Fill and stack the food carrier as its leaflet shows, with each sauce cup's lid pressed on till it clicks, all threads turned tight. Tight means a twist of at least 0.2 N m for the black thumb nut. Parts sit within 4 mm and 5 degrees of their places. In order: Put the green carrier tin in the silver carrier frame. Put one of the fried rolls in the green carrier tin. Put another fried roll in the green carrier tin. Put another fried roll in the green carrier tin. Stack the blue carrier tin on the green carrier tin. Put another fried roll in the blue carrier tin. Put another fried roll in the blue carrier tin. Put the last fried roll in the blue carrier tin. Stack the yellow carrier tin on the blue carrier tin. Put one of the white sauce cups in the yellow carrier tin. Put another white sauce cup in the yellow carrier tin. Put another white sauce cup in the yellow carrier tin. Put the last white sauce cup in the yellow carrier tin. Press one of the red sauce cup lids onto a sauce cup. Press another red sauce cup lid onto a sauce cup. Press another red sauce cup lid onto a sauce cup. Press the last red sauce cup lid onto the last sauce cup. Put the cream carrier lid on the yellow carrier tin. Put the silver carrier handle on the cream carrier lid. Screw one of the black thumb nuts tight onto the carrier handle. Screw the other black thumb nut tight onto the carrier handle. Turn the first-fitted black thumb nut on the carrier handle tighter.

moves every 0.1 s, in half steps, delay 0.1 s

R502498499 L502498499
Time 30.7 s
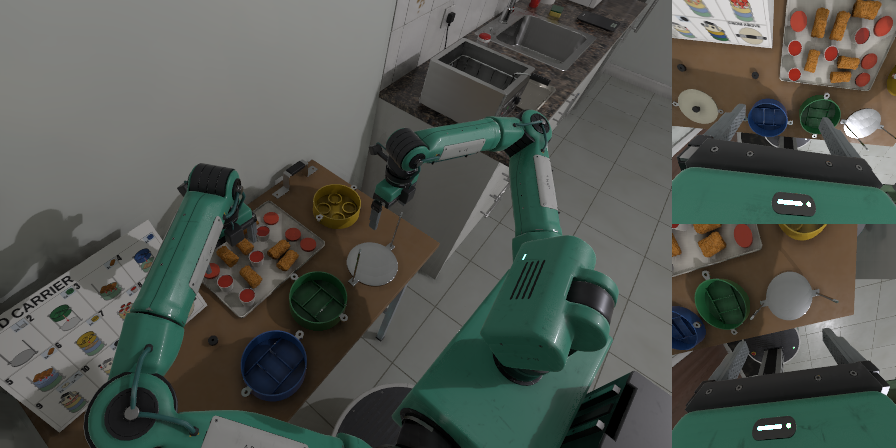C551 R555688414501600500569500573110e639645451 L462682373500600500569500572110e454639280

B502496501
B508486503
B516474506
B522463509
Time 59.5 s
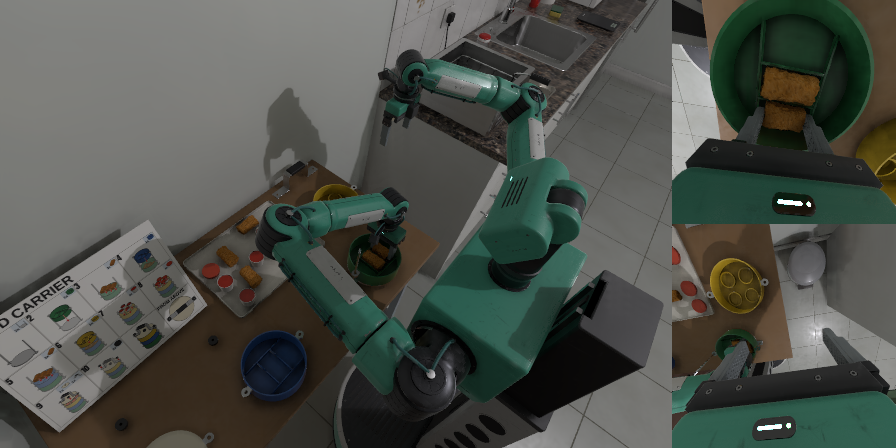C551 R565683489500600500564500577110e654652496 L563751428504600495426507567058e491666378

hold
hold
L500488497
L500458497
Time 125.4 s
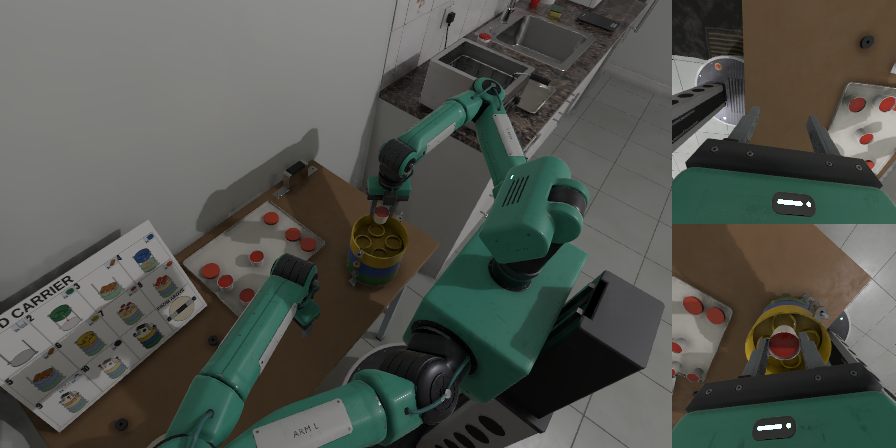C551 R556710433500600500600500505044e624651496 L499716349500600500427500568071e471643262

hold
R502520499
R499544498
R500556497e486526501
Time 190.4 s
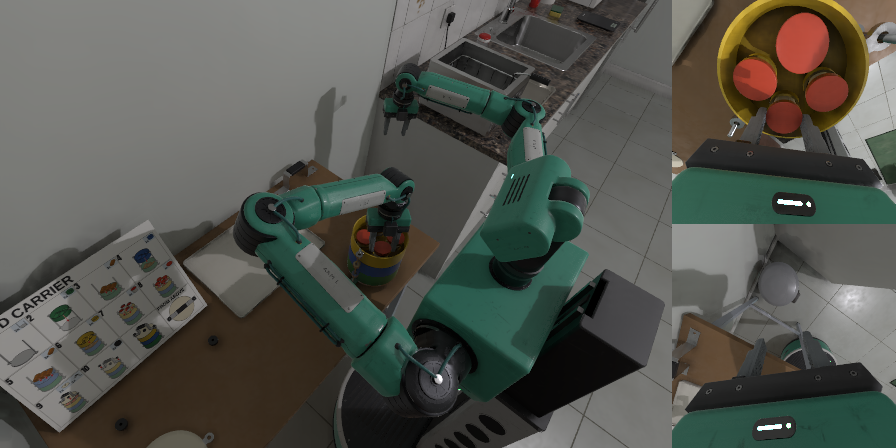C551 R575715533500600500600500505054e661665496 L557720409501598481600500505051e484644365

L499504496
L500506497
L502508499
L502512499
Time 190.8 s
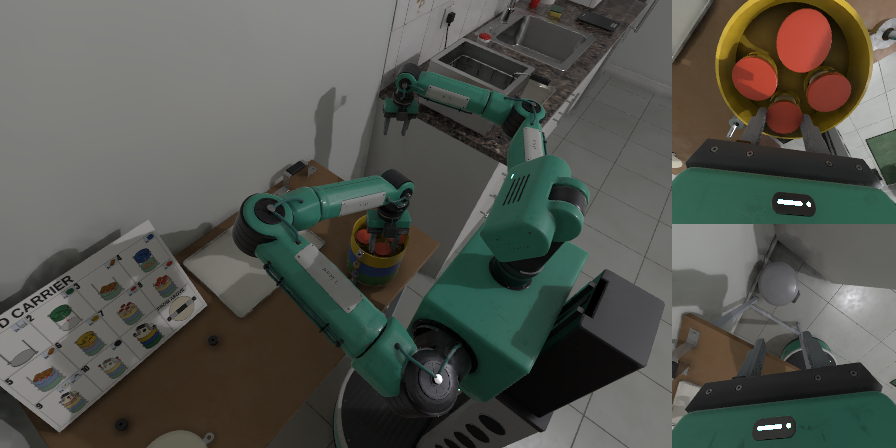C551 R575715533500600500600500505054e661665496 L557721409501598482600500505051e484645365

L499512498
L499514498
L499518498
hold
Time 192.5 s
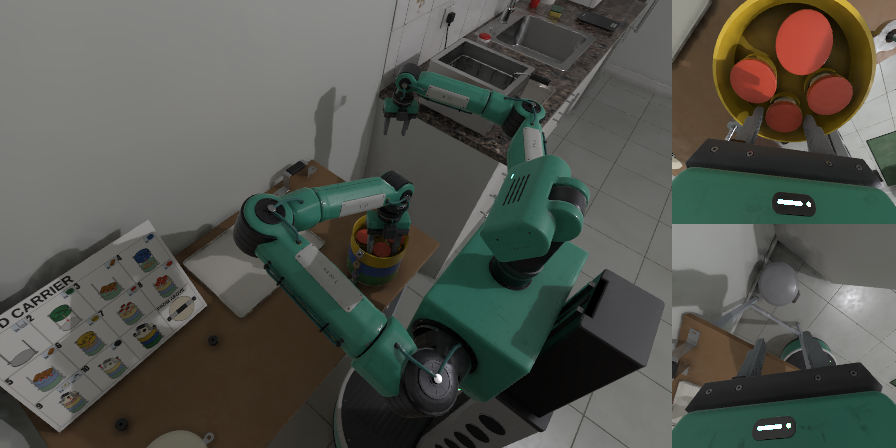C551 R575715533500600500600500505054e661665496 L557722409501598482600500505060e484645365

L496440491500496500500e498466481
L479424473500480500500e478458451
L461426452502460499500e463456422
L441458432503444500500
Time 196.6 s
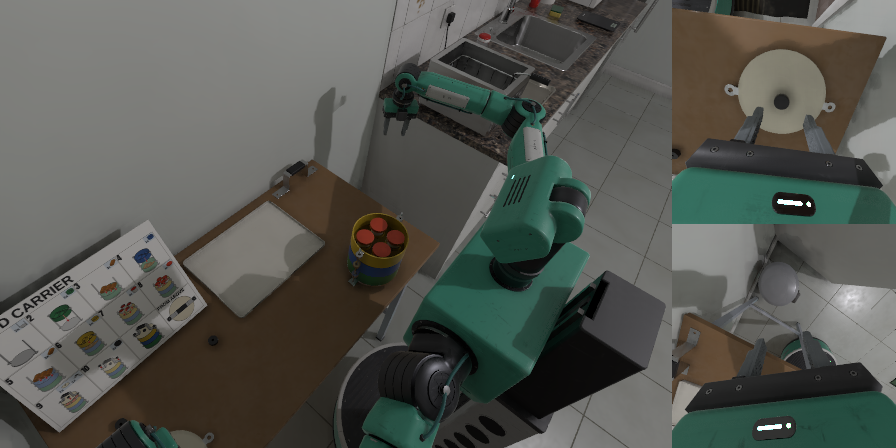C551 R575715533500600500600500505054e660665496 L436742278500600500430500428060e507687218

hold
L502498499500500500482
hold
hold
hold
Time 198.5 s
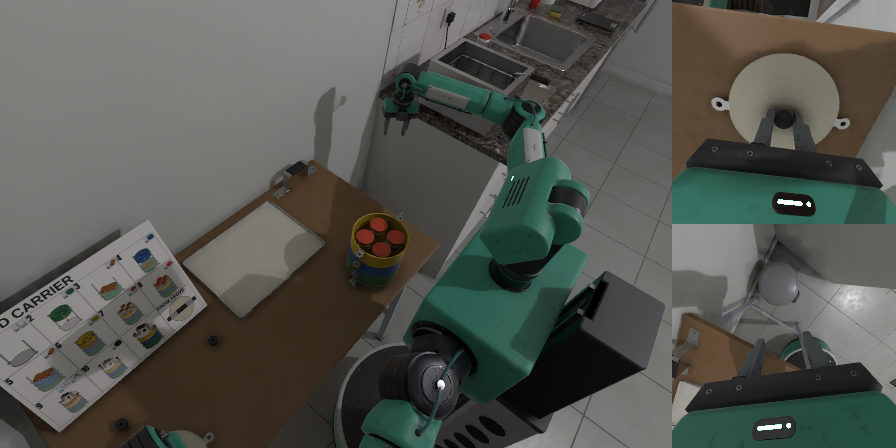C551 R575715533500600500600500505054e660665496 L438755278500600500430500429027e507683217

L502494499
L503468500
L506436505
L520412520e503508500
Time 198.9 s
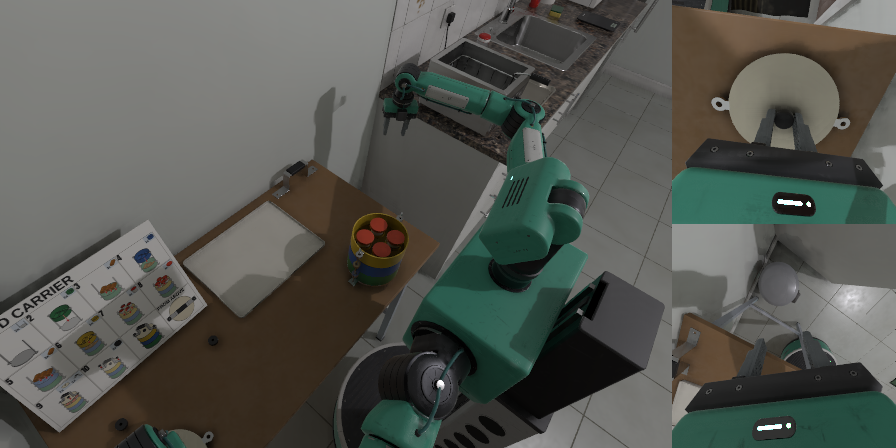C551 R575715533500600500600500505054e660665496 L438750278500600500430500429027e507683217

L536406538
L554424557
L569448573
L577462585e471486517
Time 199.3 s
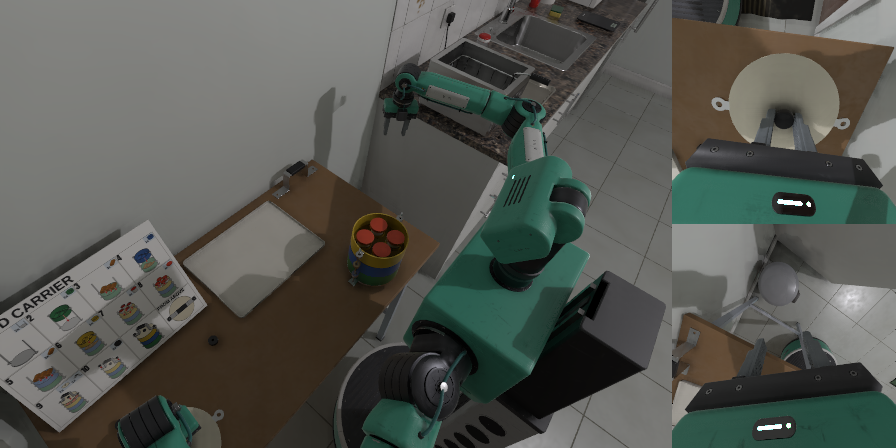C551 R575715533500600500600500505054e660665496 L449732290499600500430499429027e507683218

L578472586500498497500e465484519
L578474586502498499500e458478527
L580474588e450470533
L580474588
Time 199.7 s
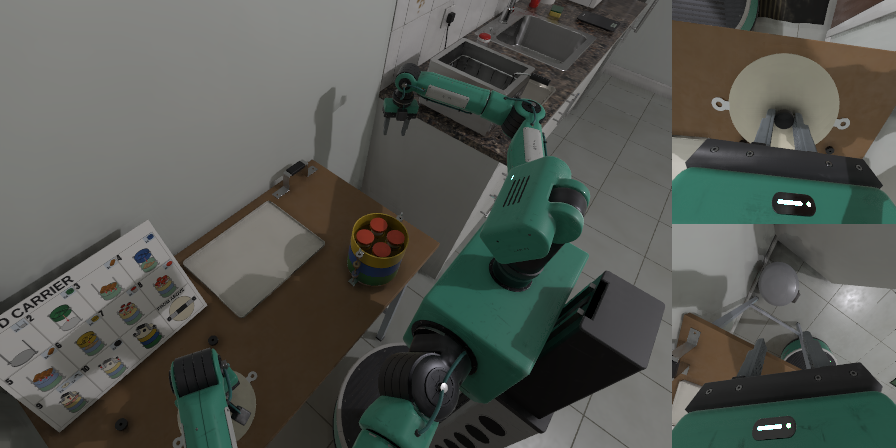C551 R575715533500600500600500505054e660665497 L465726310499600500431499428027e498679223

L581474587
L580474585
L581474587502498499500
L580476588e428430593
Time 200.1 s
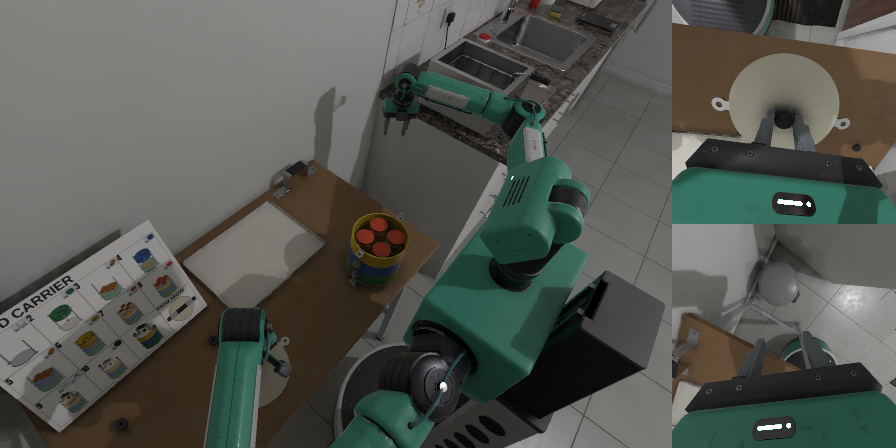C551 R575715533500600500600500505054e660665496 L482720329499600500431499427027e484668236

L580476588
L578474586
L581474587
L581474587
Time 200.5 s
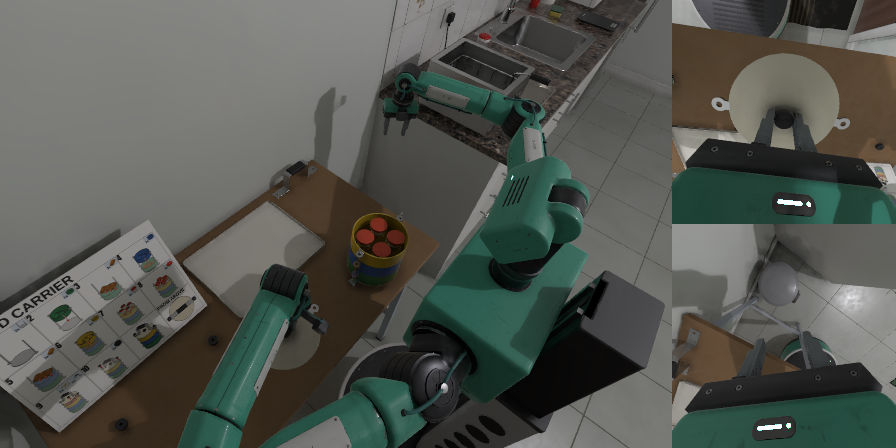C551 R575715533500600500600500505054e660665496 L499715348499600500431499427027e469652260

L581476587e468428645
L581476587500498497500
L580474588
L580474588
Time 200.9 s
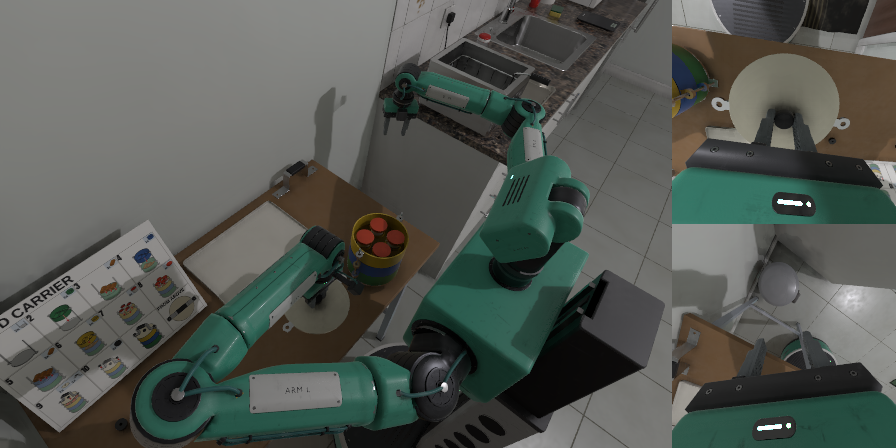C551 R575715533500600500600500505054e661665496 L516710367500600500432499427027e464638292

L581474587e520448641
L581474587
L580474585
L578476586502498499500
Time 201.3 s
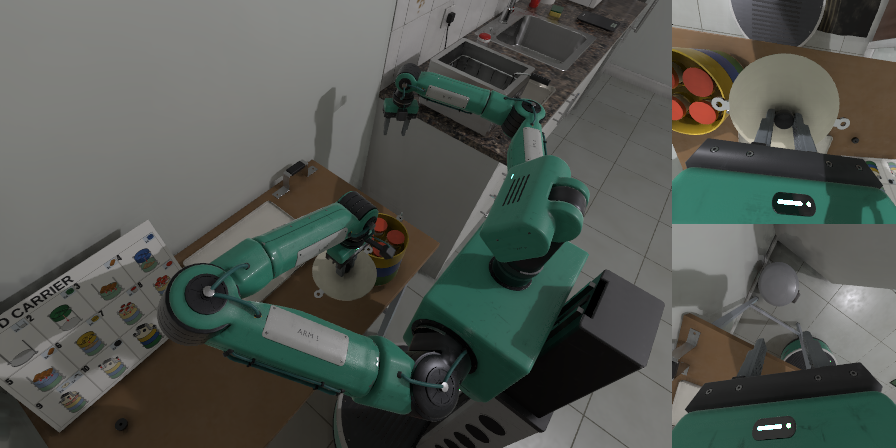C551 R575715533500600500600500505054e661665496 L533705387500600499432499427027e470628322

L577476585
L578474586
L577478585
L576496580e564490597
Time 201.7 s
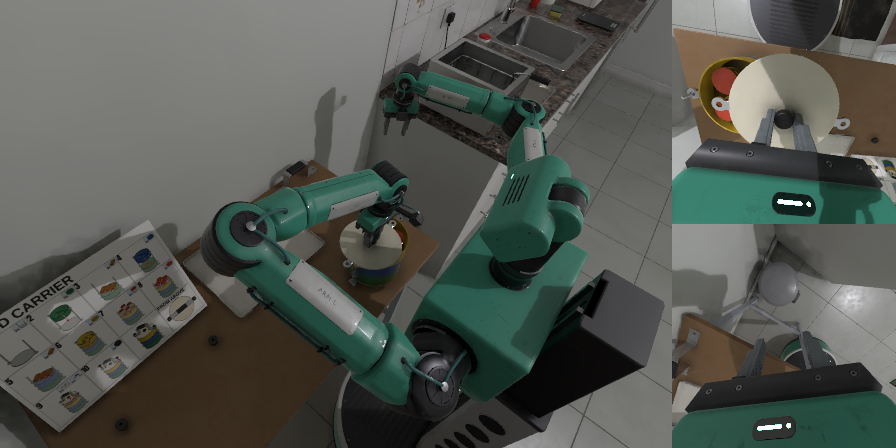C551 R575715533500600500600500505054e661665496 L550700406500600499433499426027e482623347

L567518572e561502590
L544538547e538520566
L517546519
L502530503
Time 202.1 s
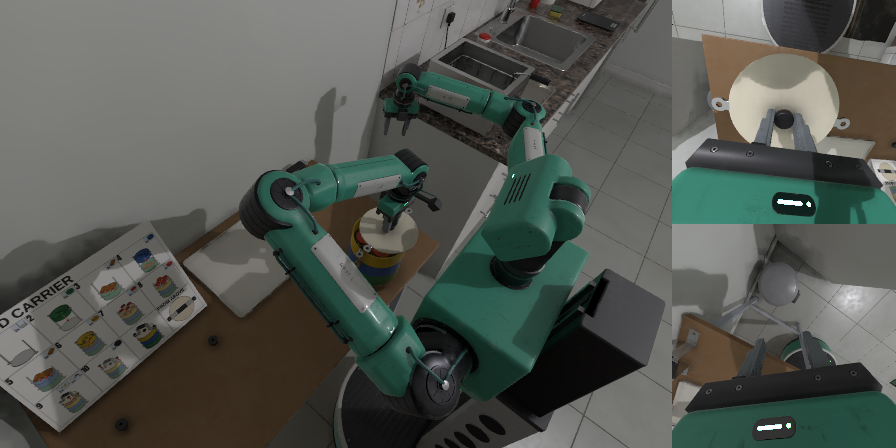C551 R575715533500600500600500505054e660665496 L560707417500600500433500426027e490626361

L499510498
hold
hold
hold
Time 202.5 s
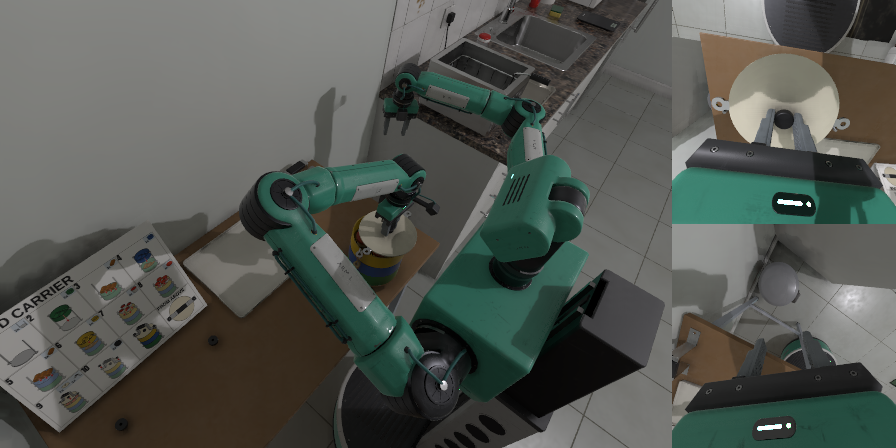C551 R575715533500600500600500505054e661665496 L560709417500600500433500426027e490626361

hold
L499498496
hold
hold
hold
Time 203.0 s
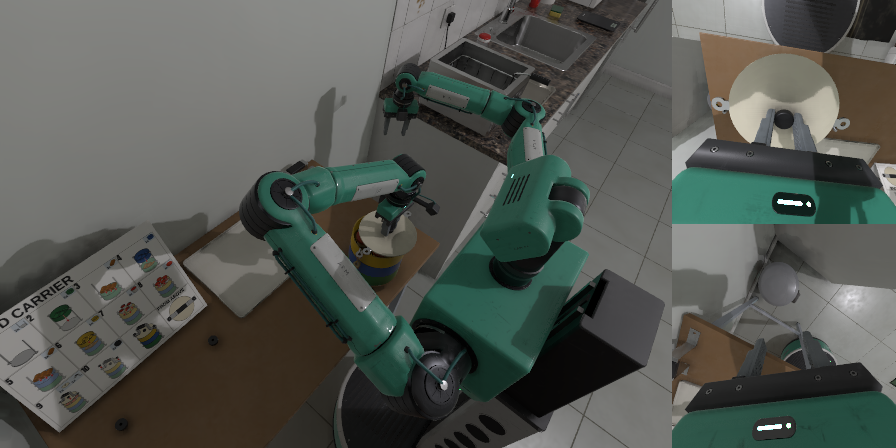C551 R575715533500600500600500505054e661665496 L560709417500600500433500426027e490626361

L491498504
L481498512
L481502512
L489504508501500502500
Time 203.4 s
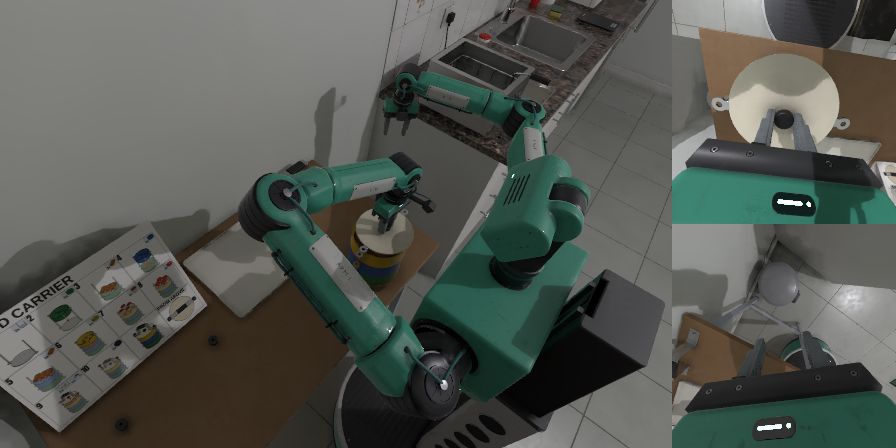C551 R575715533500600500600500505054e660665496 L557709420500600500433500426027e489628361

L495502504
hold
hold
hold
hold
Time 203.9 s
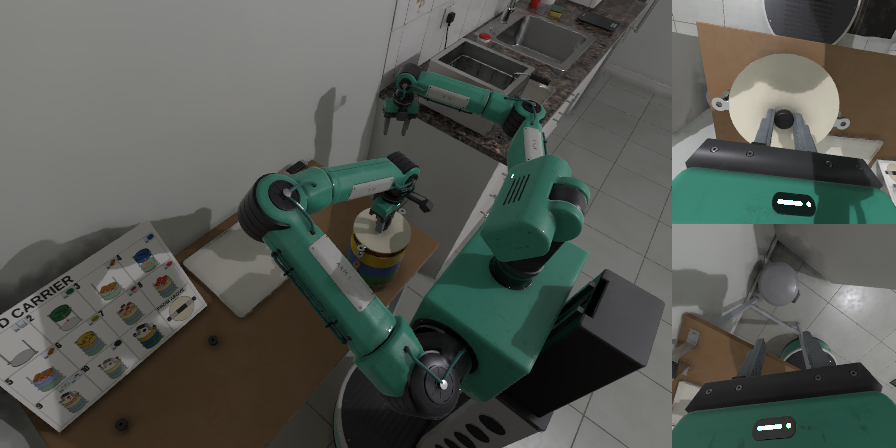C551 R575715533500600500600500505054e661665496 L556710420499600500433500426027e489628361

L499502498
L499506498
L500508497
L500508497
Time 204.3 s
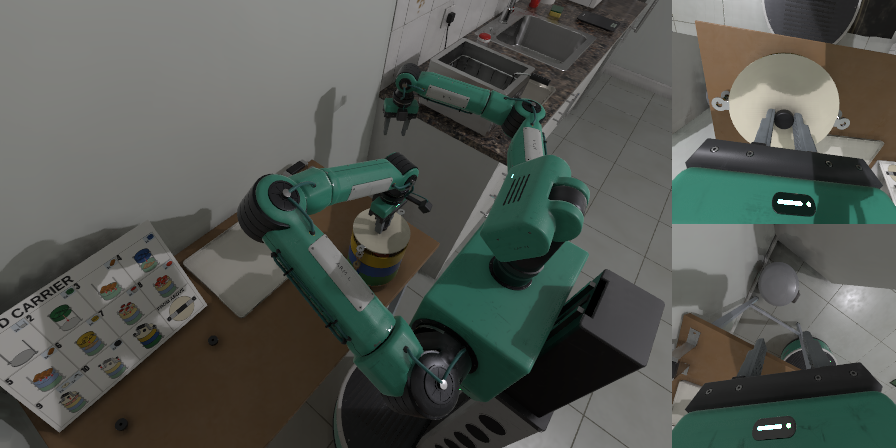C551 R575715533500600500600500505054e661665496 L556711421500600500433500426027e489628362

L500508497
L500508497
L500506497
L500506497
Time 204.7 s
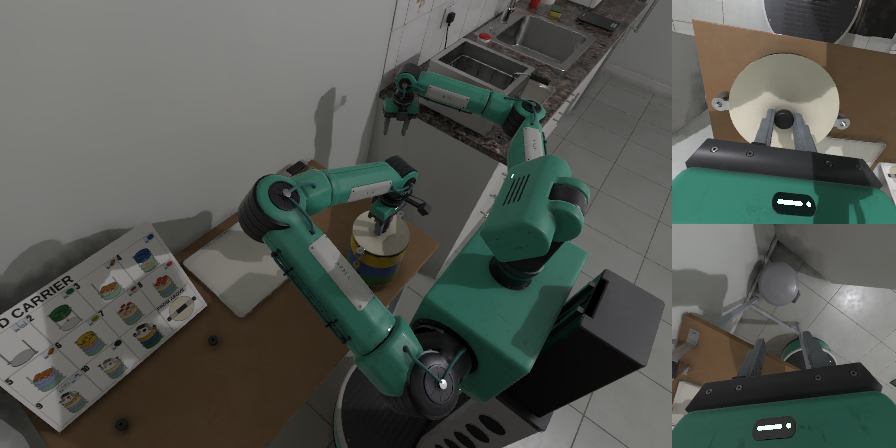C551 R575715533500600500600500505054e661665496 L556713421499600500433500426027e489629362

L500508497
L500508497
L499508496
L499508496
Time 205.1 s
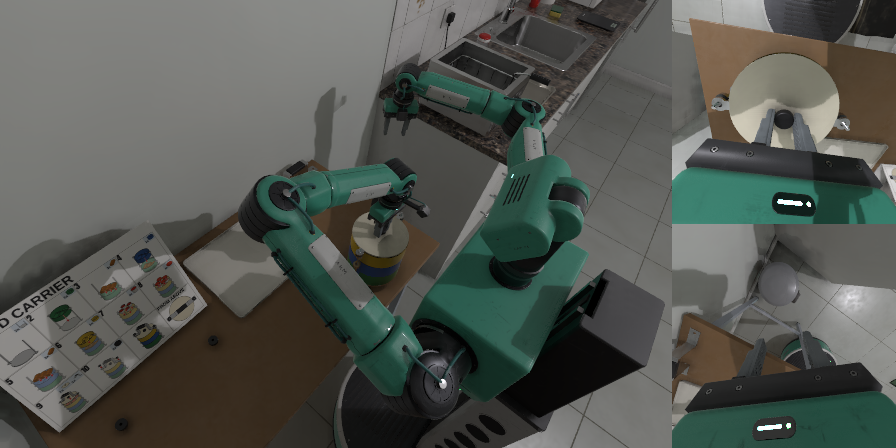C551 R575715533500600500600500505054e661665496 L556715421500600501433500426027e489630363

L499510496
L500498497500500500500
L500498497498500501500
hold
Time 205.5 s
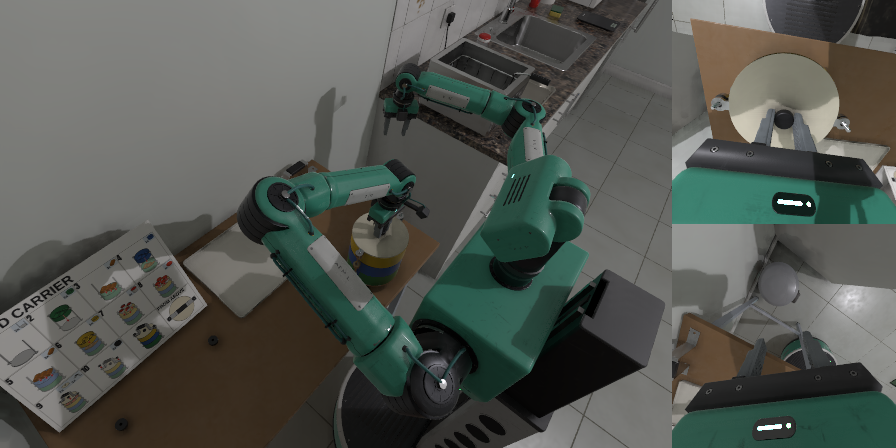C551 R575715533500600500600500505054e660665496 L556716421500600501433501426027e489631363

hold
hold
hold
R472502489503492500540 L499498496498500501514
R440508480503484500540 L499494496
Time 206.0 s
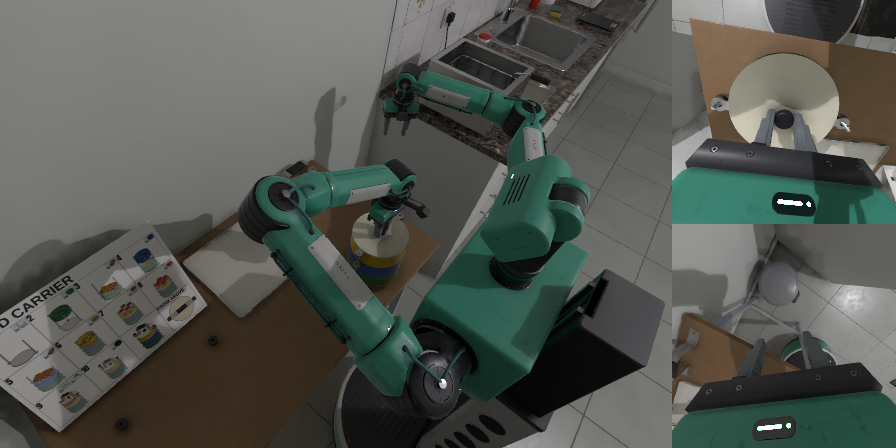C551 R573715533500600501600500508065e659665497 L556715420500600500433500426039e489631363

R413514471503476500540 L499472496
R396516466506472501524 L495446494
R392518464506470501500 L473436478
R392518464507470502500 L450440460
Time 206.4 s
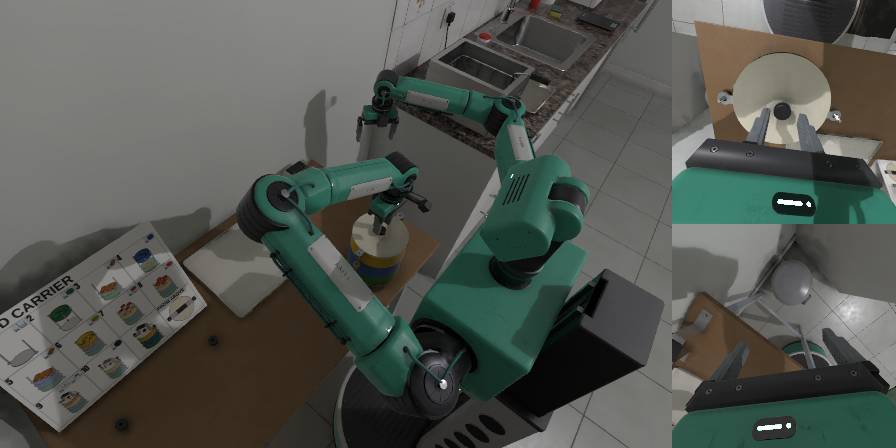C551 R551720526499600503596500528110e641665499 L553706419499600500433499426041e487626358

R391518462507470502500e406500499 L429470443
R391516465505470504500 L419504436
R388516465505470504500 L412520434
R391518465505470504500 L413520436
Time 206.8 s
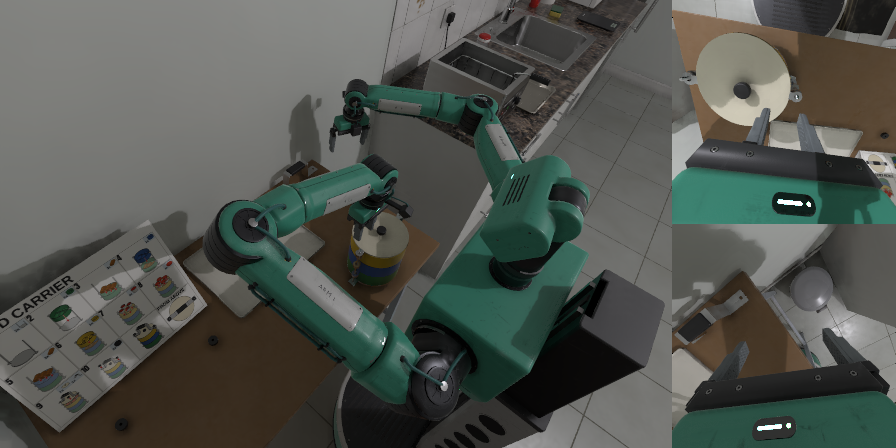C551 R527724519497600507587500549110e621666498 L536704406500600500433500426041e475628339

R392518464505470504500 L415520434
R392518464505470504500 L416520433e459526403
R392516464505470504500 L415522434e466526400
R396516466504472505500 L415520434e473534402
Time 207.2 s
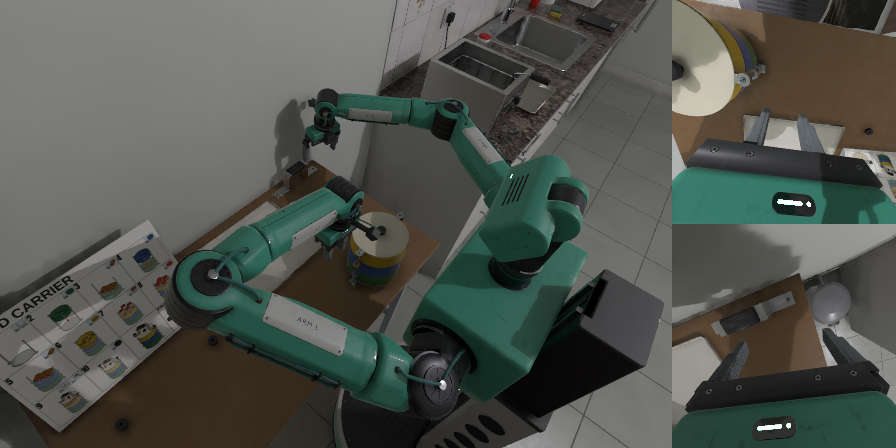C551 R503728511493599508574500568110e599668492 L517709392500600500433500426041e466633316

R417514473504478505500 L416520436e478536401
R443510481504484505500 L422518441e485532408
R473504491502490503500 L440514450e493528428
L457508467498500501500e496520452
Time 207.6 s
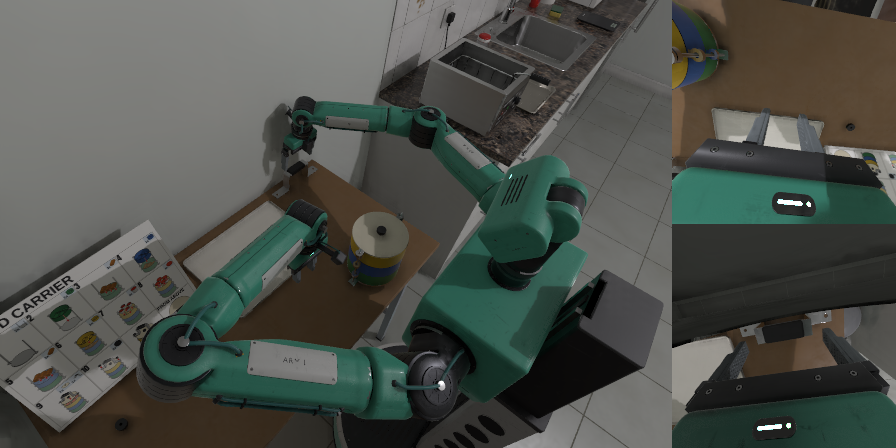C551 R489731507490599509564500577110e587671485 L500714379500600500433500426041e463640296

L478504484
hold
hold
R502498499
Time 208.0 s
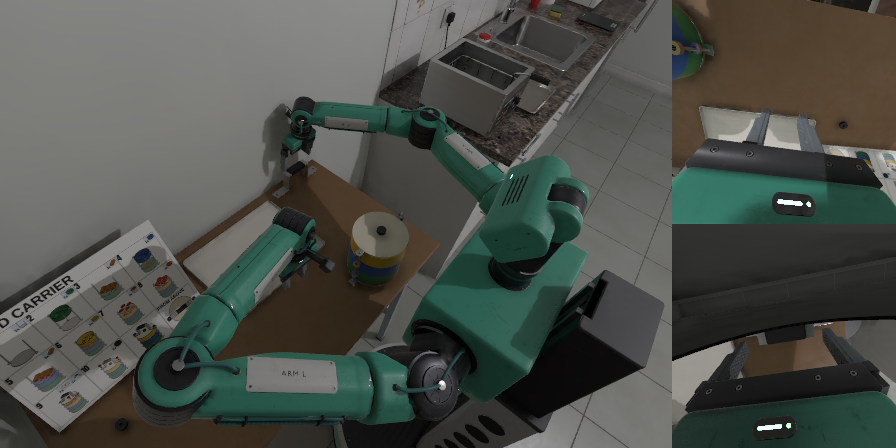C551 R489731507489599509564500577110e587670486 L497715377500600499433499426041e463642292

hold
hold
hold
R504498499 L504496502
hold
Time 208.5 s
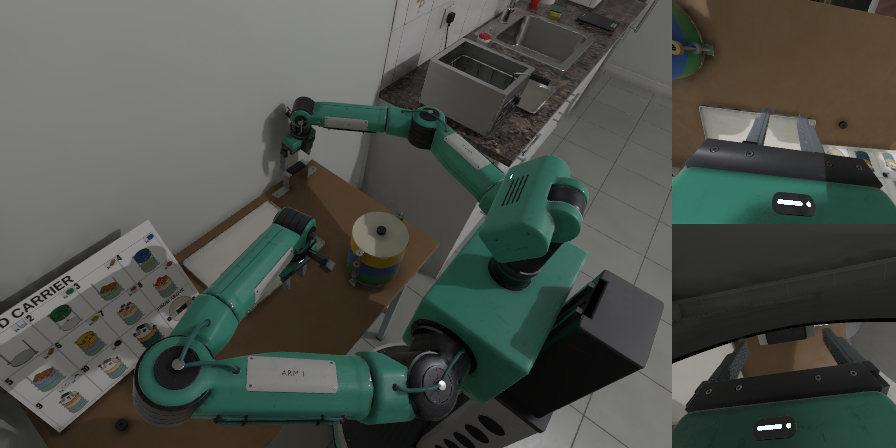C551 R489731507489599509564500577110e587671486 L497714377500600499433499426041e463641293

R503496500
hold
hold
R504526499
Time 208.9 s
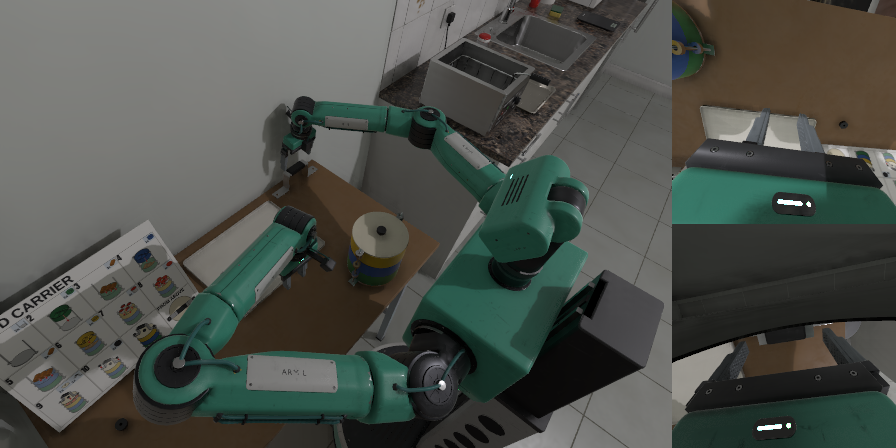C551 R489731507489599509564500577110e587670486 L497714377500600499433499426041e463641293

R504552499500502500500
R504558499 L502500499
R502548499
R502528499
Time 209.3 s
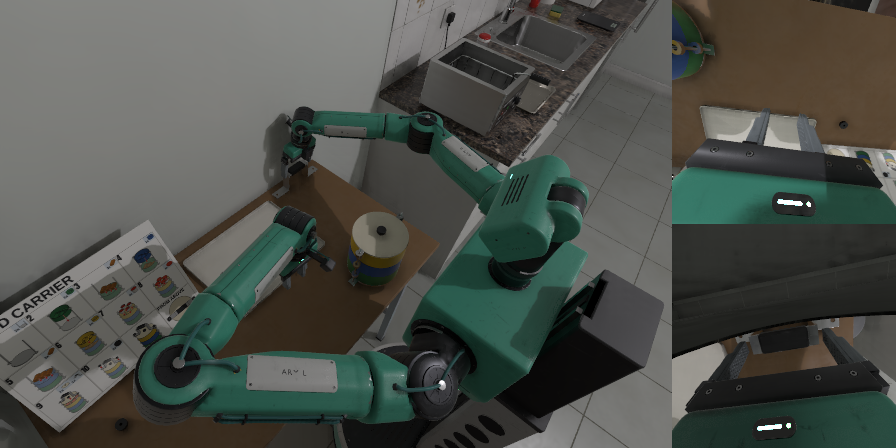C551 R489741507489599509564500576110e587675485 L497714377500600499433499426041e463641293

hold
hold
hold
R504498499500500500460
R503498500500500500460
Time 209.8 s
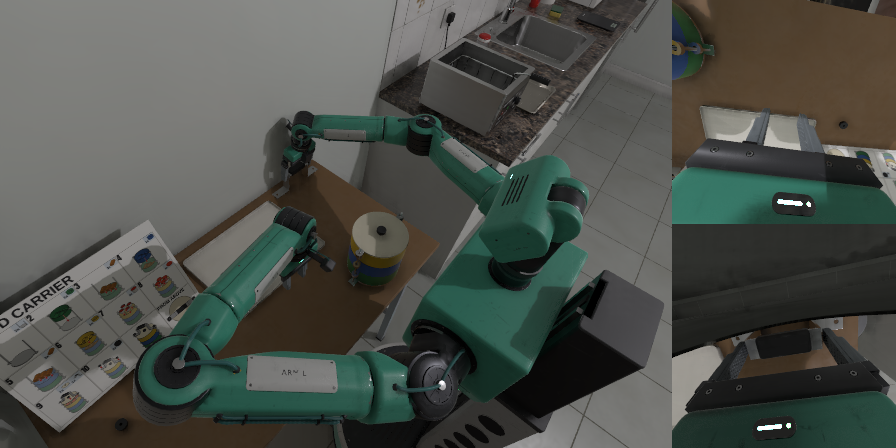C551 R489744507489599509564500577109e586677485 L497714377500600499433499426041e463641293

R502498499500500500460
R502498499500500500490
R503492498500500500490
R503468498500500500490
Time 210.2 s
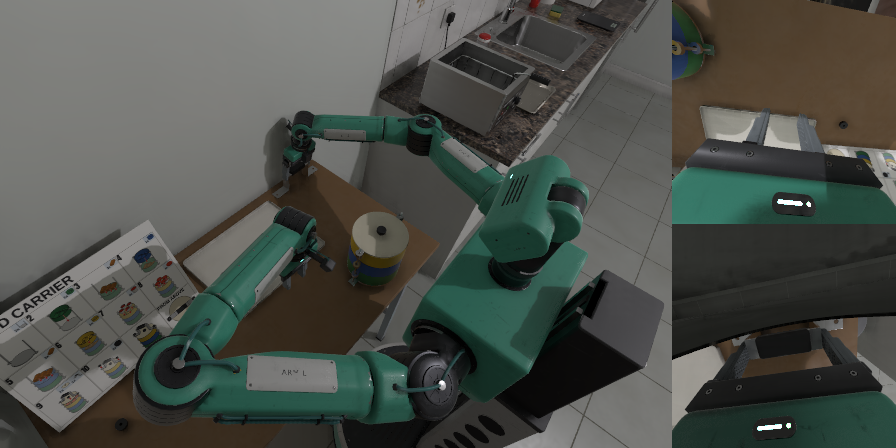C551 R489744507490599509564500577099e586677485 L497714377500600499433499426041e463641293

R507436492
R521412474
R536406455
R550420434
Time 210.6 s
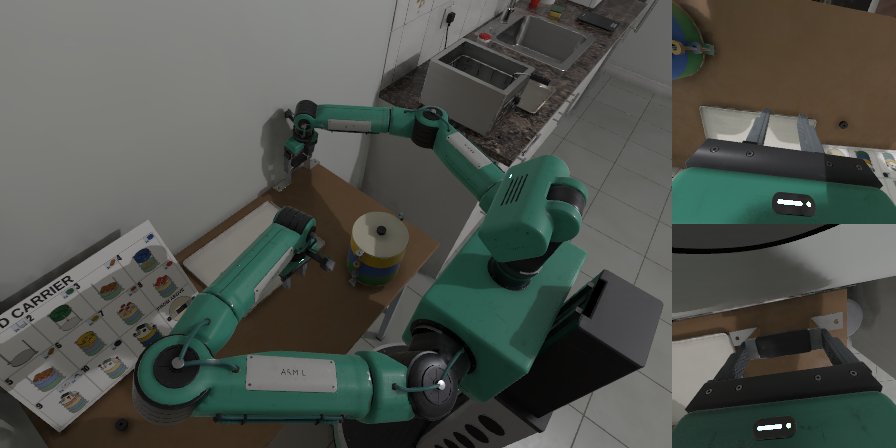C551 R493727502489599509564500576099e592668489 L497714377500600499433499426041e463641293

R559440420499502498500
R563452414e551466517
R564452413
R568452411
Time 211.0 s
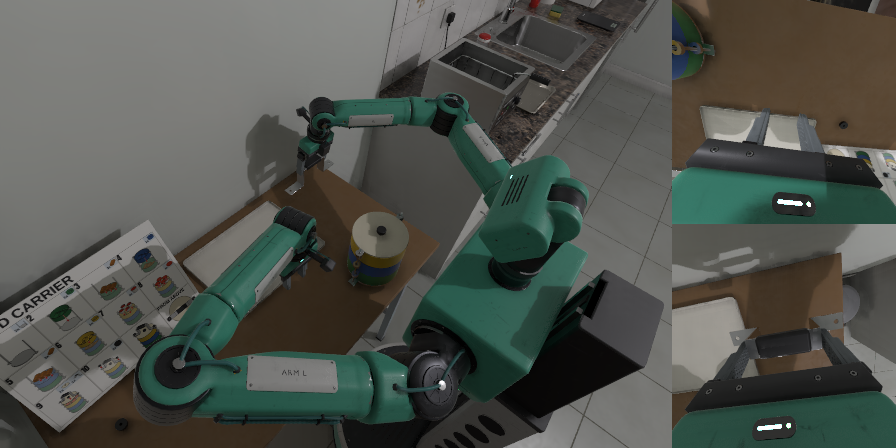C551 R507716484489599510565500576099e605660493 L497714377500600499433499426041e463642293

R568454411499502498500
R566454412
R566454412
R568454411497502500500
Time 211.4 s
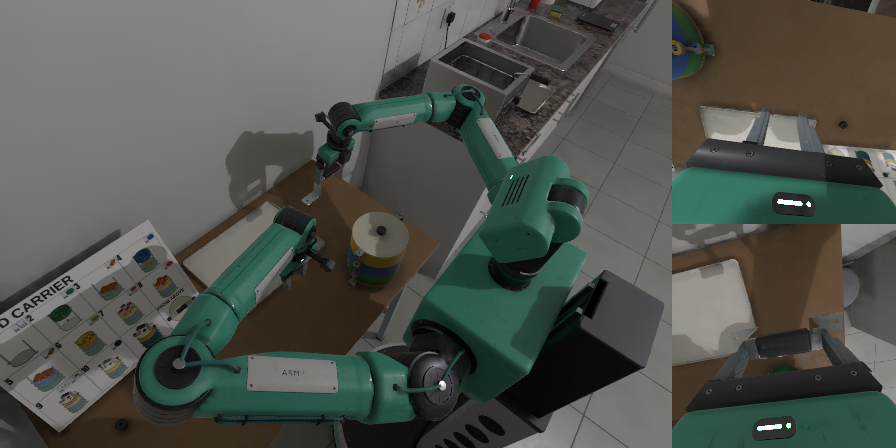C551 R519707468490599510566500575099e611656494 L497714377500600499433499426041e463642293

R566452412e519470498
R568454411e514466495
R566454409e507466492
R565454410499502498500e501466492
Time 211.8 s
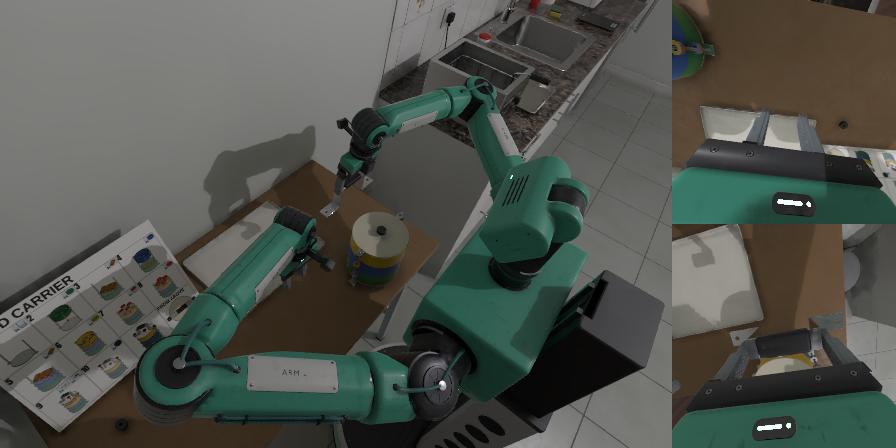C551 R534697449489599509567500575099e617650494 L497714377500600499433499426041e463642293

R566456412e497466490
R566474412e494470489
R559498420
R540524447500502500500
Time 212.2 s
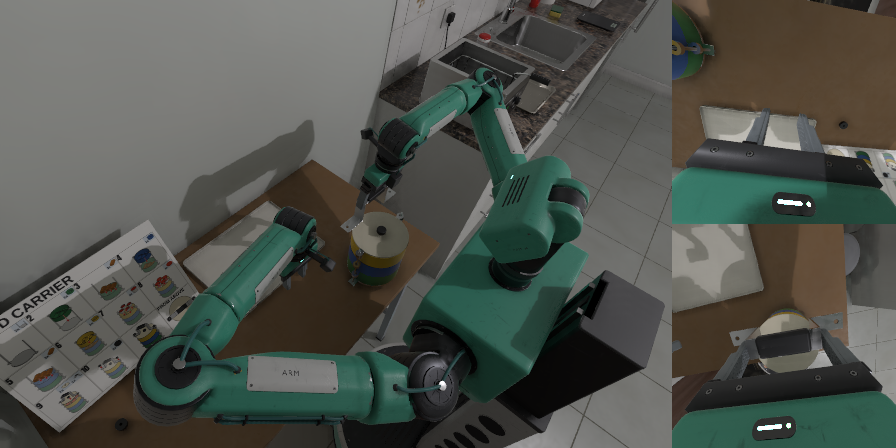C551 R549691428489599510567500574099e616641492 L497714377500600499433499426041e463642293

R519542475
R507530492
R503510498
hold
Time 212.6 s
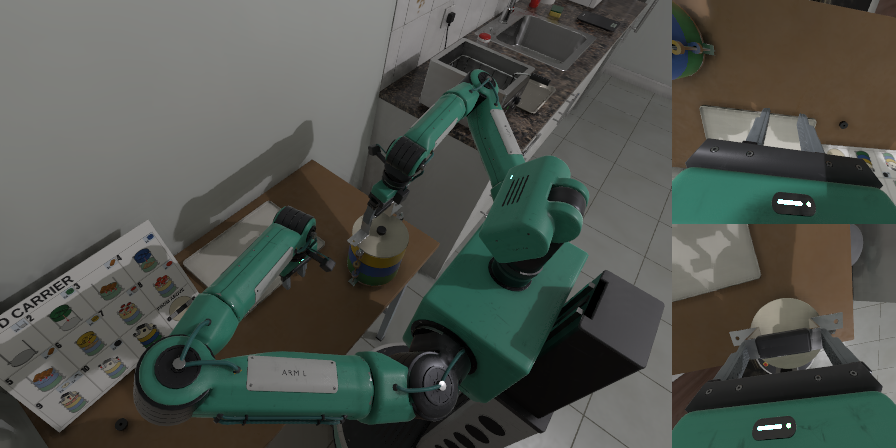C551 R552697425490599510568500573099e615644492 L497714377500600499433499426041e463642293

R502496496
R504496495
R512496489
R523496480497498500500
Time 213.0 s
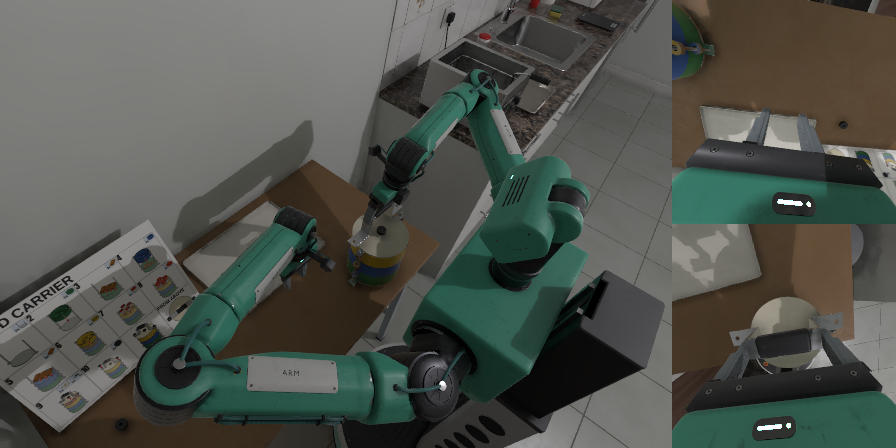C551 R553697424490599510568500573099e614643492 L497714377500600499433499426041e463642293

R524498479
R521502484
R511502492
hold
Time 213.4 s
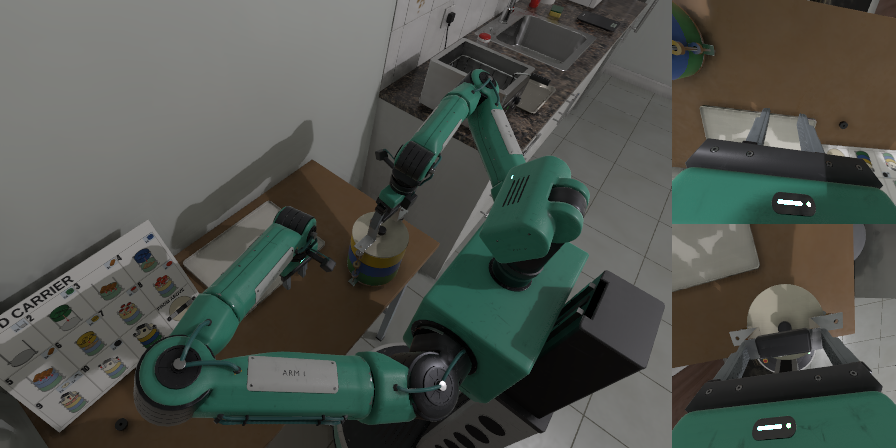C551 R556697421490599508567501574099e615643492 L497714377499600499433499426041e463642293

hold
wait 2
R504500499
R504506499
R502508499
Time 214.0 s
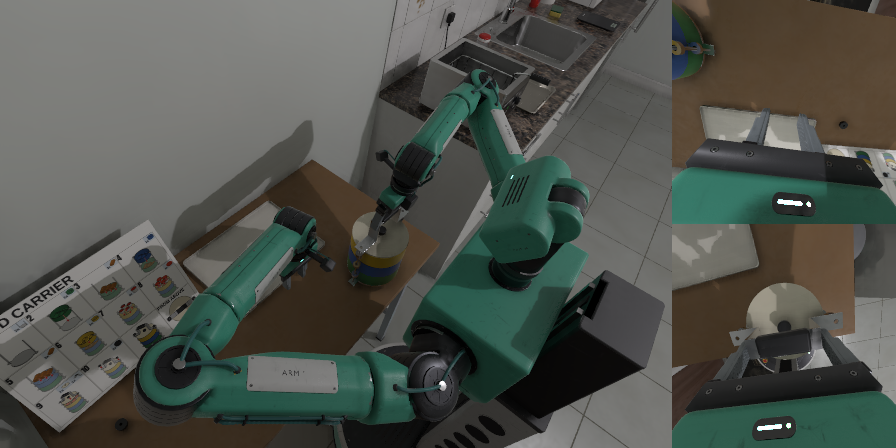C551 R557698421490599508567501574099e615644492 L497714377500600499433499426041e463642293

R502508499
R502508499
R504508499e500502500
R502508499
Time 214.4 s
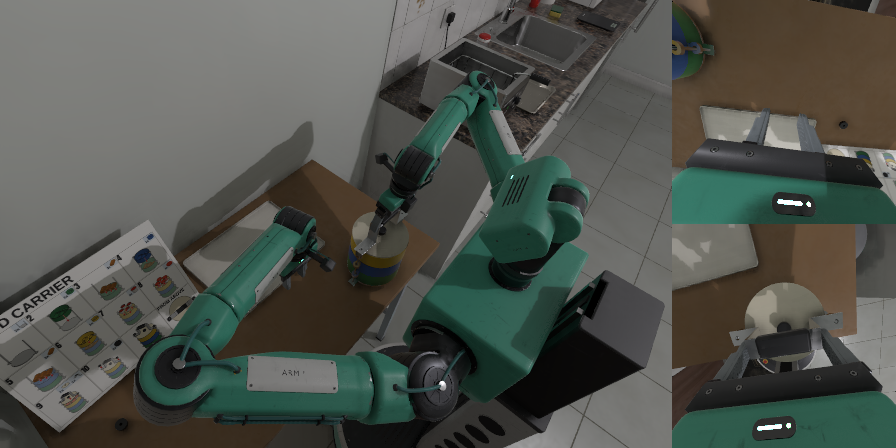C551 R557700421490599508568501574099e614645493 L497714377500600499433499426041e463642293

R502508499
R502508499
R503506498
R503506498
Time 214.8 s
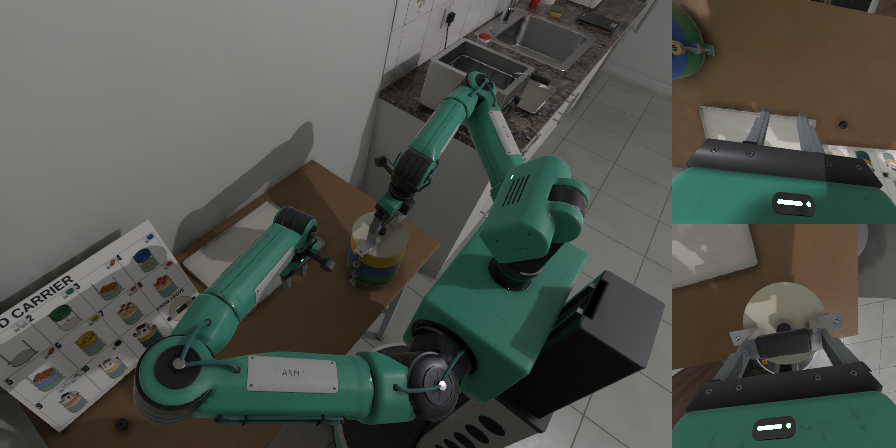C551 R557703421490599508567501574099e614646493 L497714377500600499433499426041e463642293

R503508498
R502498499500500500500
hold
R503496500
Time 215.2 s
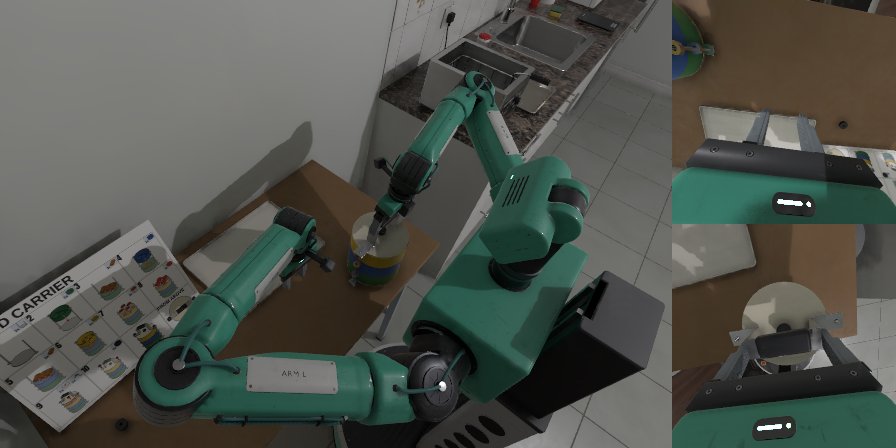C551 R556703421490599509568500574099e613645492 L497714377500600499433499426041e463642293

R504496499498500501500
hold
R502498499
R502500499500500500510 L500498497
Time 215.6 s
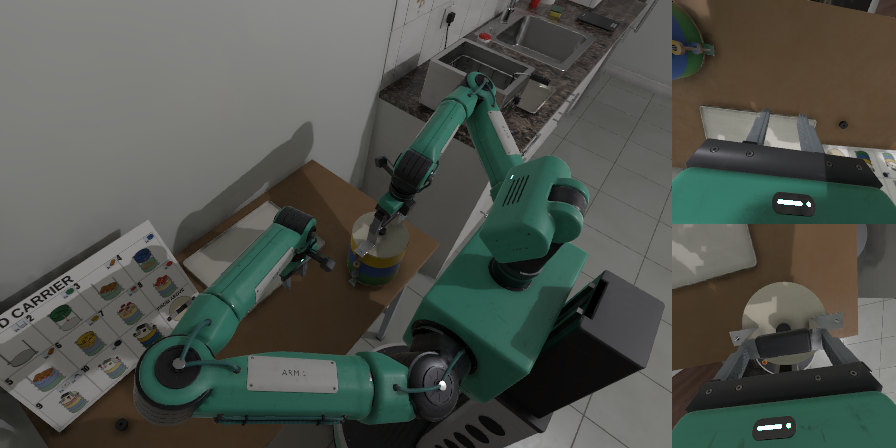C551 R557703421490599509568500574099e614646493 L497714377500600499433499426041e463642293

L483504485
R502496499 L463514468
R500476497 L441522449
R502450499 L426526436
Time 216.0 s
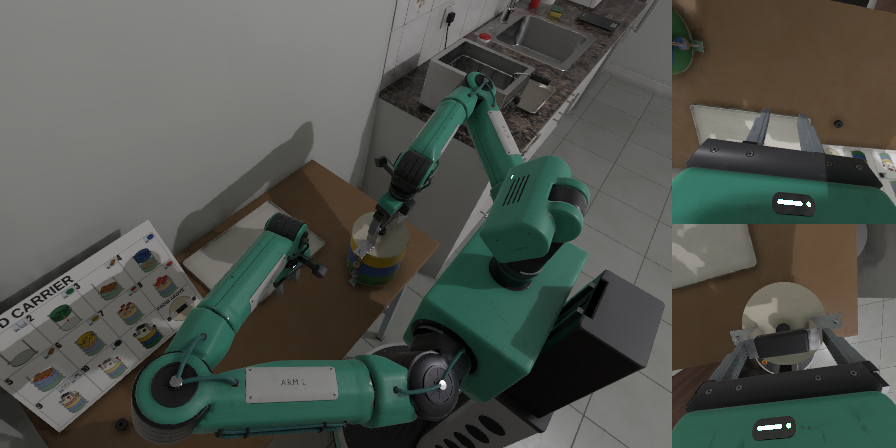C551 R557702421490599509568500574109e614646493 L491716372500600499433499426041e463644287

R514428512499500498500 L417528430e515536411
R529418528498500497500 L417528430e519534415
R550448550496500498500 L419526433e520536424
R566486570495500496500 L418528432e523532432
